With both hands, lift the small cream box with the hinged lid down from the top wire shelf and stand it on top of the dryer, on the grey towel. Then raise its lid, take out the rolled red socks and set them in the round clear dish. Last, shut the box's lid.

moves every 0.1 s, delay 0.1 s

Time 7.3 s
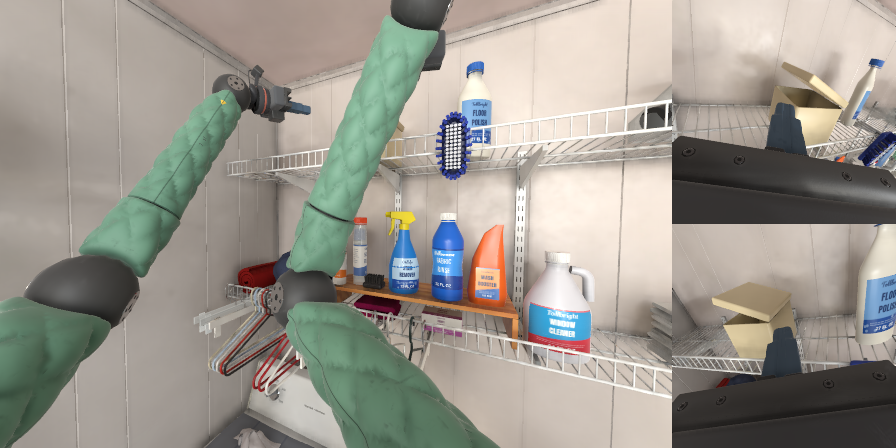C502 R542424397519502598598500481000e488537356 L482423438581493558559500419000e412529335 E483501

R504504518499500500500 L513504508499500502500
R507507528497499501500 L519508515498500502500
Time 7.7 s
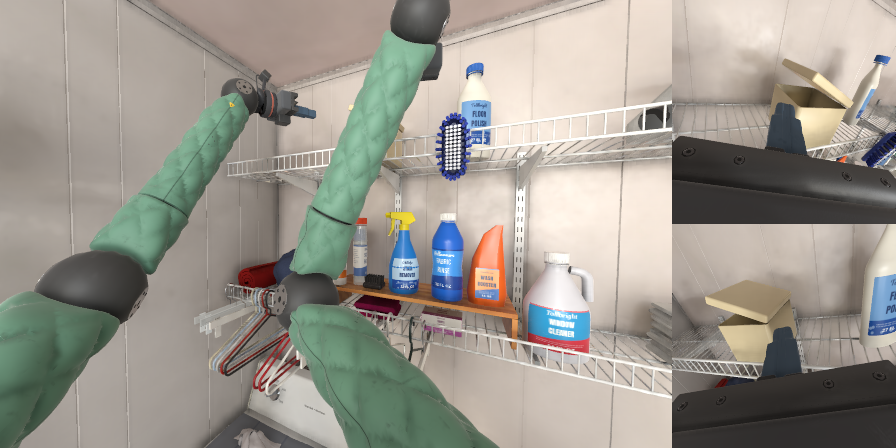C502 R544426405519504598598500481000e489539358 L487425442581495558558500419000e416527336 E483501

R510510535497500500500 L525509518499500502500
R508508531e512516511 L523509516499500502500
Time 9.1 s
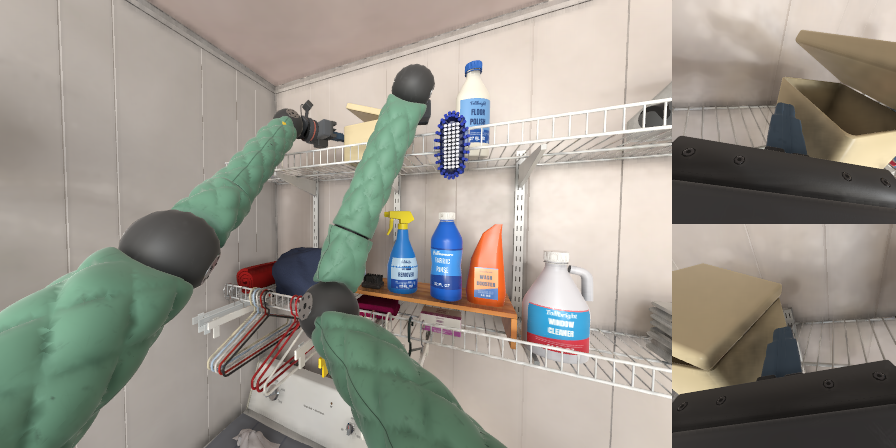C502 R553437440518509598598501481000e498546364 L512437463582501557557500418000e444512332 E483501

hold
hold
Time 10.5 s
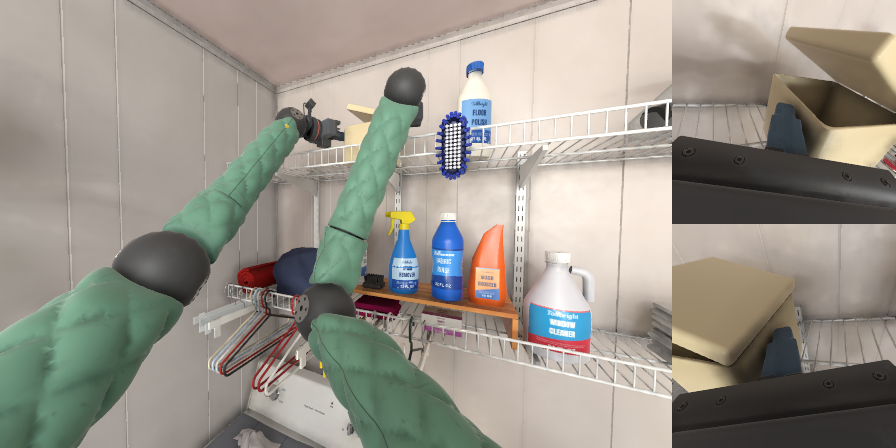C502 R548438442518510598598499482000e497547363 L514437460580500560560500420000e439520335 E483501

L503498493
hold
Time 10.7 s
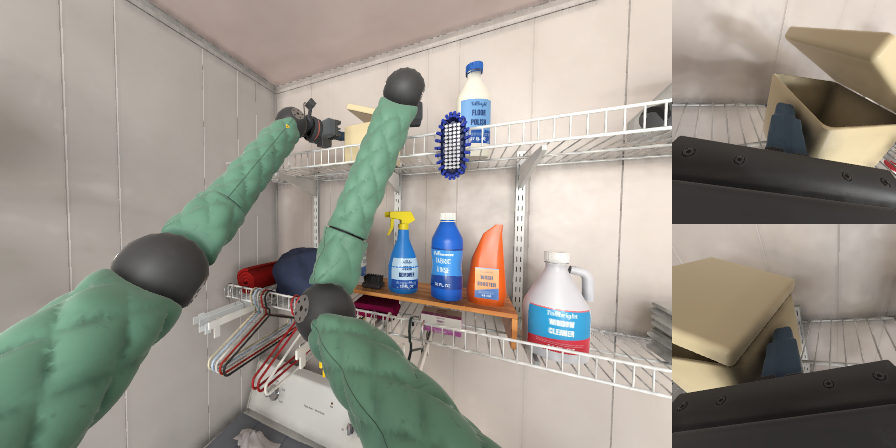C502 R548438442518510598598499482000e496547364 L514437460580500561561500420000e438520335 E483501

hold
R492498500 L504498493
R492498501 L506498492
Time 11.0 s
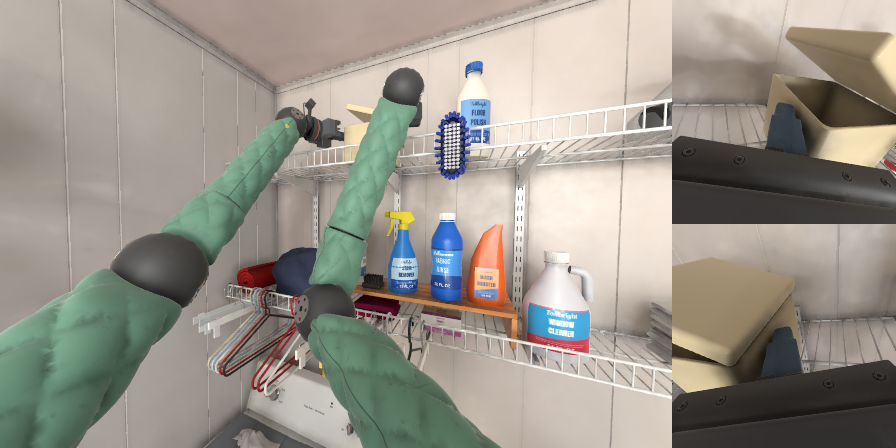C502 R548438442518510598598499482000e496547364 L514437460580500561561500420000e438520336 E483501

hold
hold
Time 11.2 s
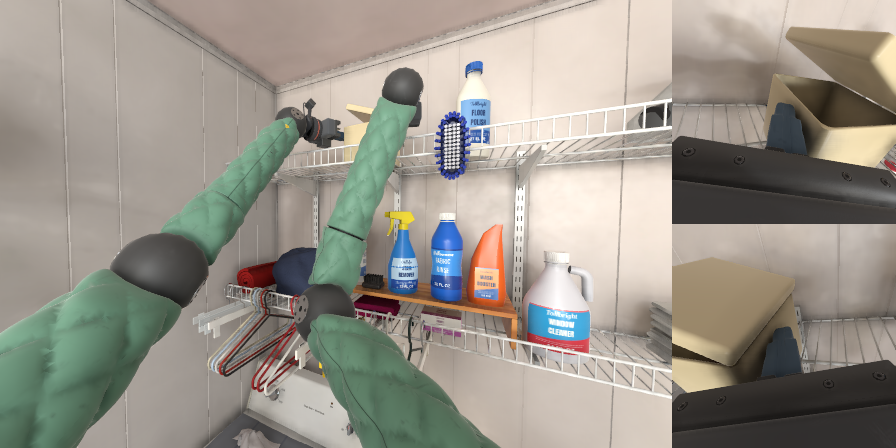C502 R548438442519510598598499481000e496547364 L514437460579499561561500421000e438521336 E483501

hold
R492489498501496500500 L504490489500501500500
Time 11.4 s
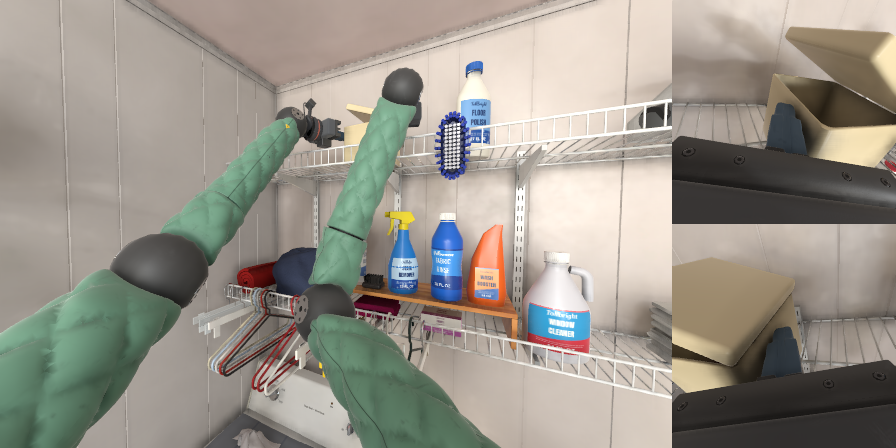C502 R548438442519510598598499481000e496547364 L514437460579499561561500421000e438521336 E483501

R491480496501495500500e506490501 L503480485500499500500
R490471492500494500500 L501470479500497501500
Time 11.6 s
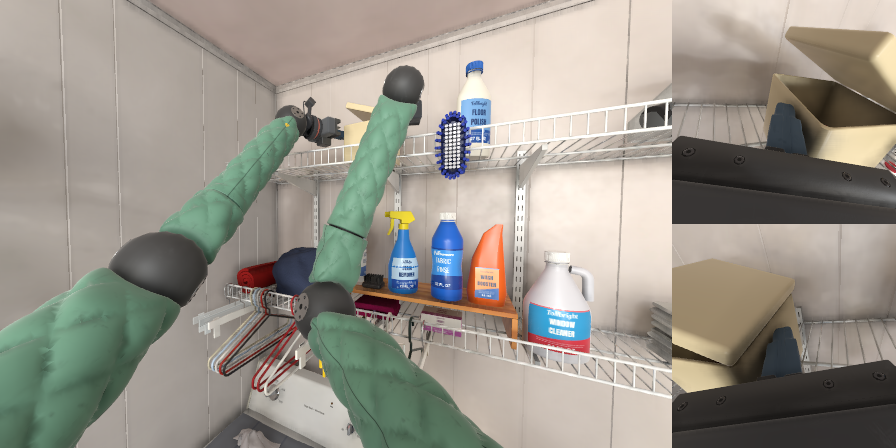C502 R547435441517509598599500483000e497543363 L513434458578499562562499422000e438518334 E483501

R489468488500493500500 L500466473501497501500
R486465478501494500500 L498464466501498500500e506482492
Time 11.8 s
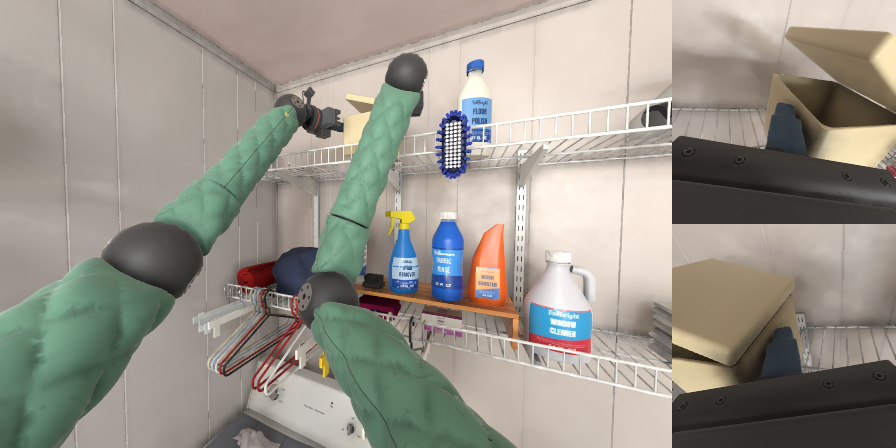C502 R547430440514510598599500486000e498541362 L512430456576500565565500424000e437516333 E483501

R481469470500495499500 L494467461e500490495
R474479463500498499500 L489478457
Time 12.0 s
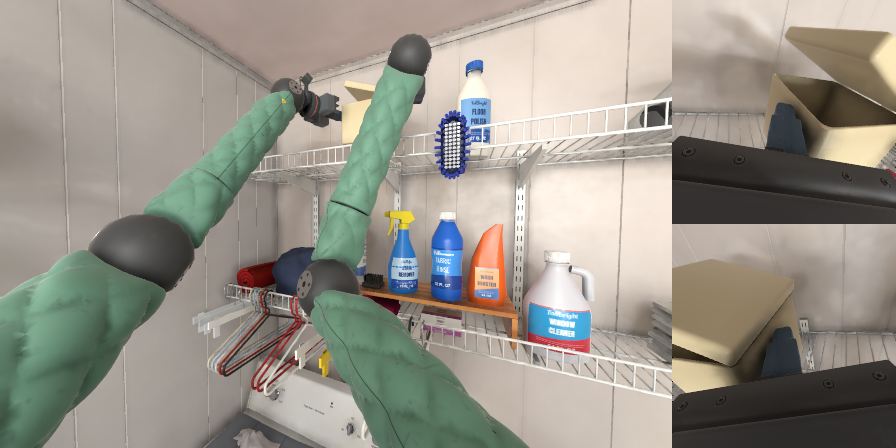C502 R544422433511510599599500489000e497532360 L509421448575500567567500425000e432513332 E483501

R469490460500500500500 L484488455500504500500
R465496459500501500500 L481495456500506500500
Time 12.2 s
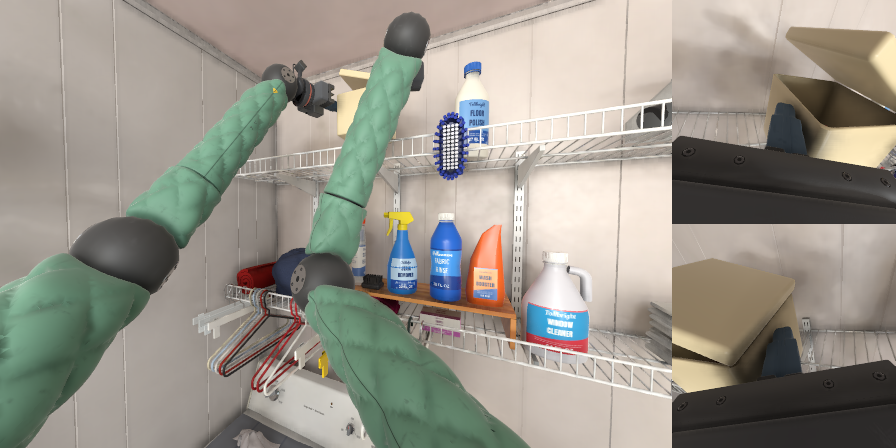C502 R541420427512510599599500488000e495531359 L506420442575500567567500425000e428515333 E483501

R465497458500502499500e479512491 L482496456500507500500
R467501458500502499500e483515494 L484500456500507500500
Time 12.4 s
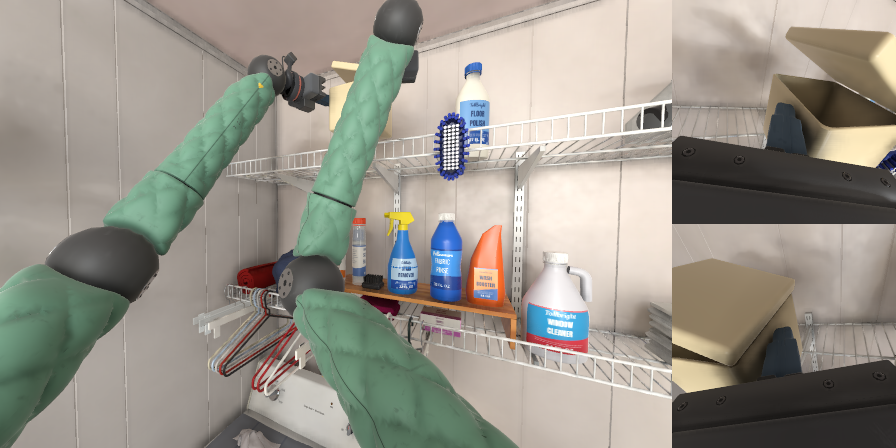C502 R535420418515510598599500485000e491532357 L501419435576500565565500424000e421518334 E483501

R470504458500502500500e493520502 L486502455501507500500
R474507463500502500500e495523504 L490506460501506501500
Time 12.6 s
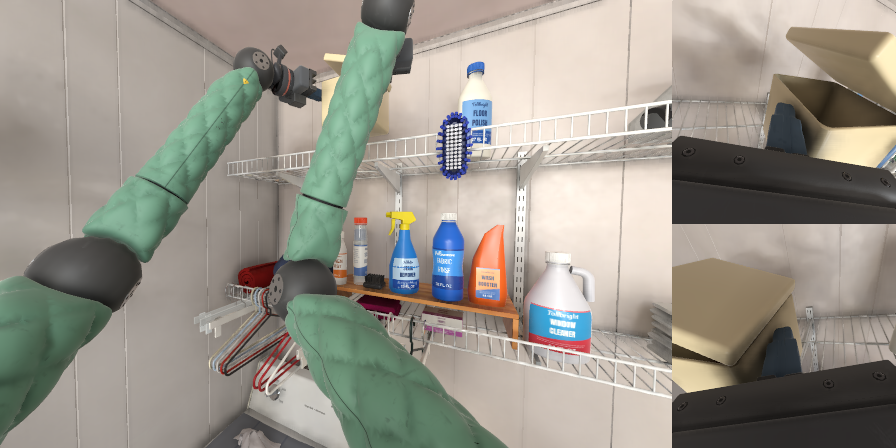C502 R528421407518510598598500482000e488534355 L495420424579499562562499421000e411524334 E483501

R478510472500501500500e491522501 L494509467500505501500
R480513478500500500500 L496512473500505500500
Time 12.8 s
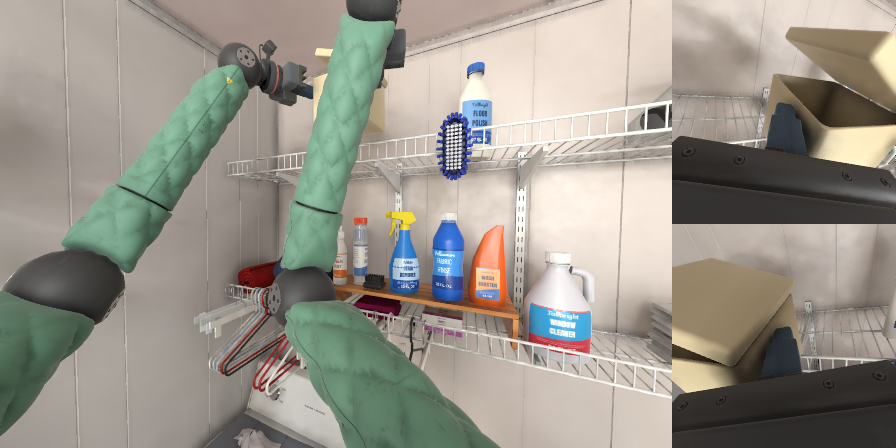C502 R525422402521510597598500479000e488536356 L492422420580499560560500420000e408526334 E483501

R481513483 L496511477500505500500
R486508491 L501506485
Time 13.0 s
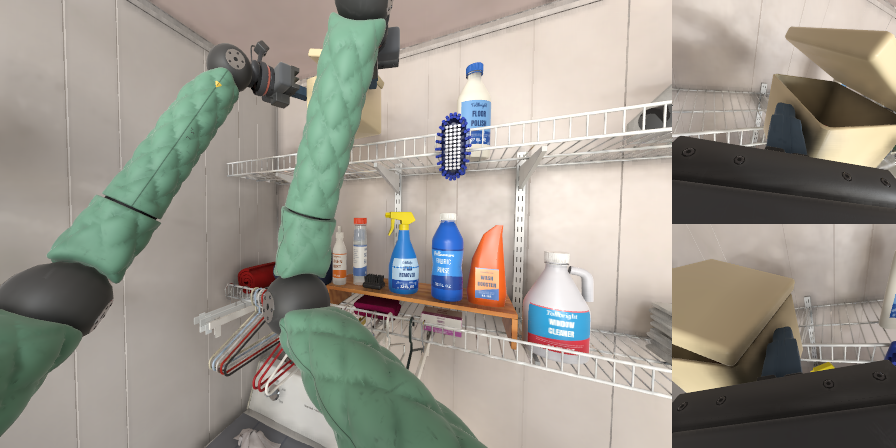C502 R521426397522510597598500478000e483540355 L488425415581499559559500419000e401533334 E483501

R492502498 L506501491
R496500501
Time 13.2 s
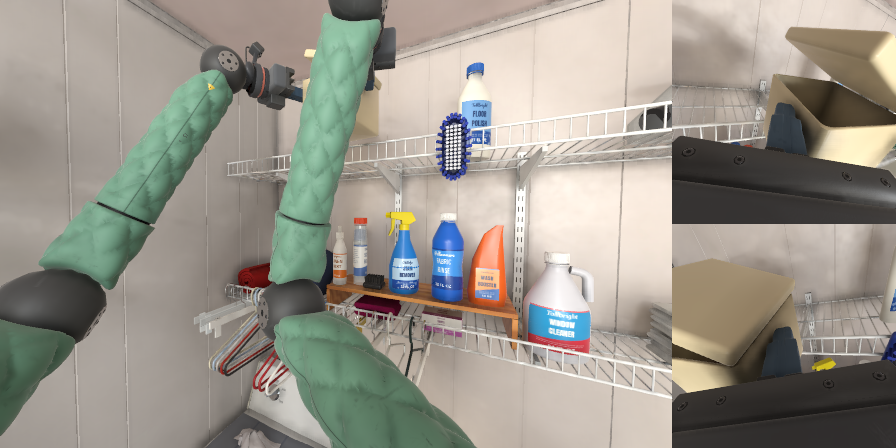C502 R520427396522510597598500478000e483541354 L487426414581499558558499419000e401534334 E483501

hold
hold
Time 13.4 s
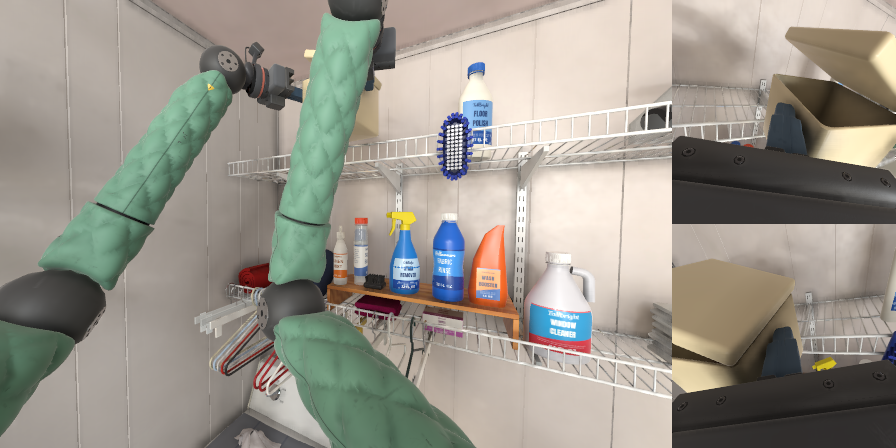C502 R520427395522510597598500478000e483541354 L487426414581499558558499419000e400534334 E483501

L511497494
R496499501
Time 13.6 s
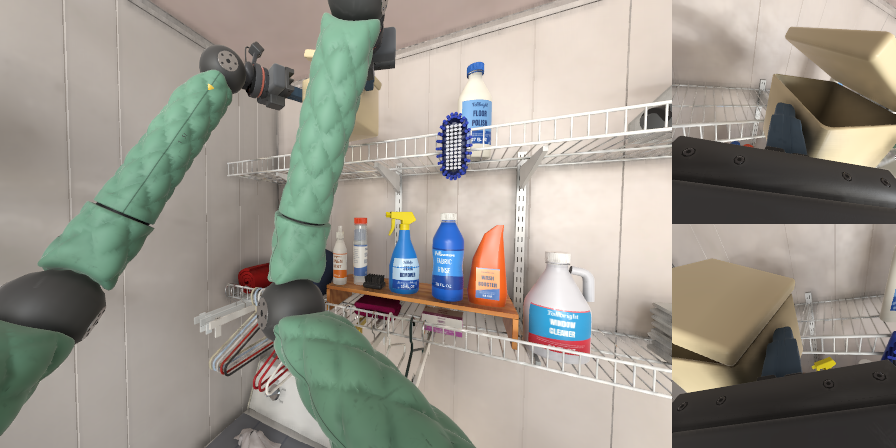C502 R520427395522510597598500478000e483541354 L487426414581499558558499419000e400534334 E483501

hold
hold
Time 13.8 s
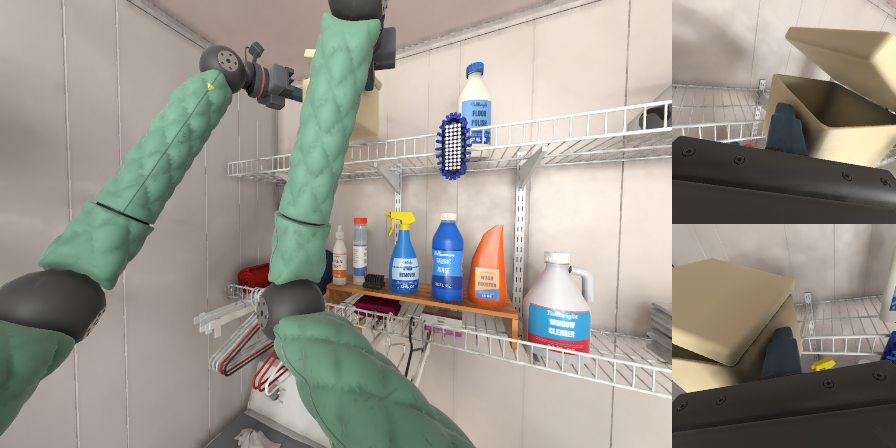C502 R520427395522510597598500478000e483541354 L487426414581499558558499419000e400534334 E483501

L509498494 E505512
E515538
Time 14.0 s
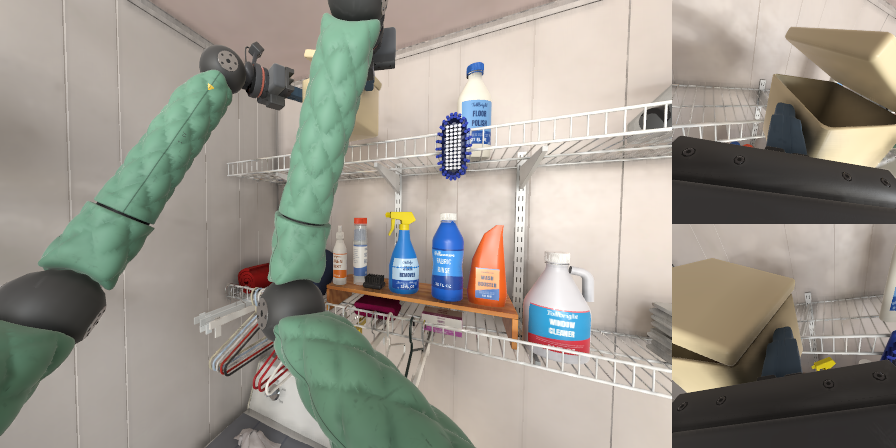C503 R521427395522510597597500478000e483541354 L488426414581499558558499419000e401533334 E483502

E529572
L510497494 E542603
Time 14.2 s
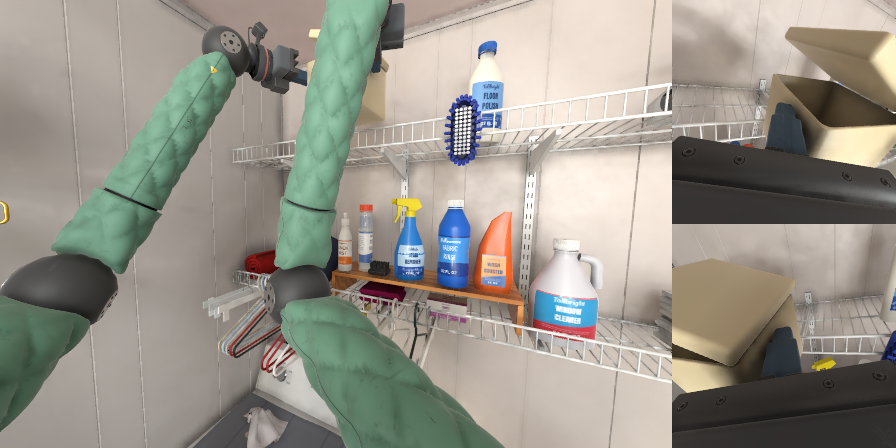C510 R529424393527510596596500473000e489538354 L497423414584499554554499416000e406531338 E485509

E550622
E552625
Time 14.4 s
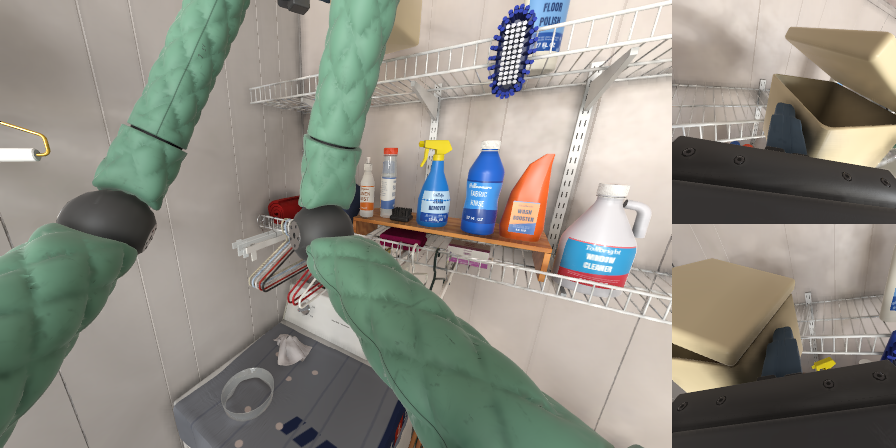C520 R541420391534510594594500466000e499534354 L510419413588499548548499412000e414526345 E490519

E546611
E533581
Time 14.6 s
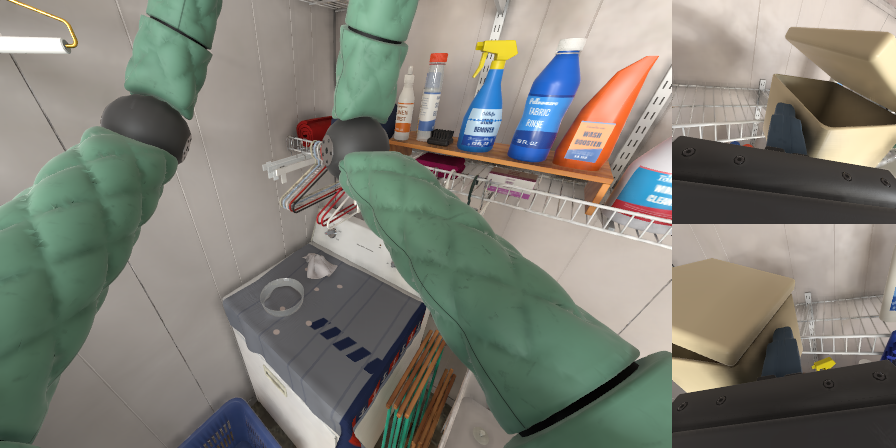C539 R562412385546510588589500454000e516526355 L535411411593499536536499407000e431519356 E498538

hold
hold
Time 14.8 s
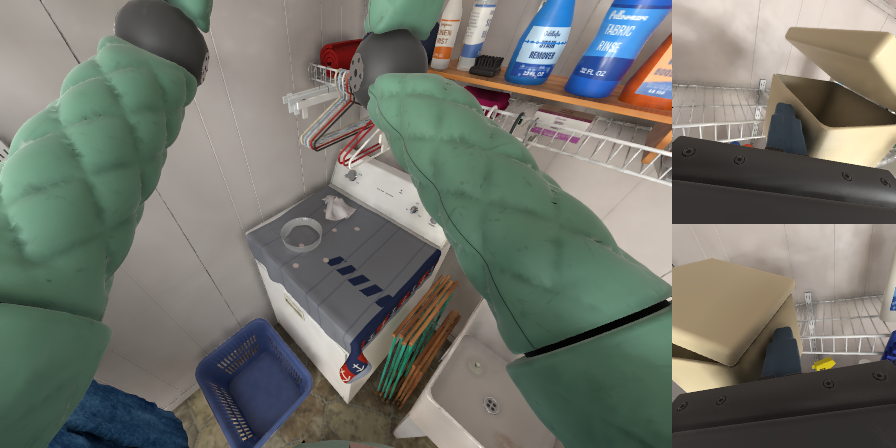C546 R570409383550510586586500450000e522523355 L544409411595499531531499405000e437516360 E500545

hold
hold
